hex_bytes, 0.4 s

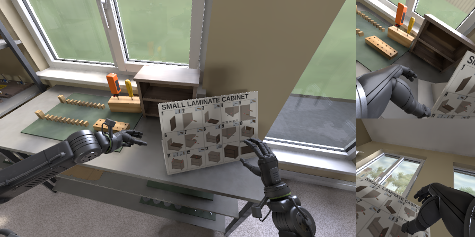R 221 411 294, -37 28 88, 4 -95 32, 61, tips 13 3 105, 18 76 106, 3 76 105, -11 76 102, -23 77 91. L -137 441 372, 86 48 19, 40 -39 -83, 70, tips 13 2 104, 20 -80 105, 5 -80 105, -8 -34 56, -18 -33 49. Base. Head 12 42. Camera 1342, 0 67 74, 100 0 0

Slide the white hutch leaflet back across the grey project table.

8048018018008008003F58008008008008008008008008008008008008008008008CD77D68180080080022E800800800800800800800800800800800800800800800800800800800800
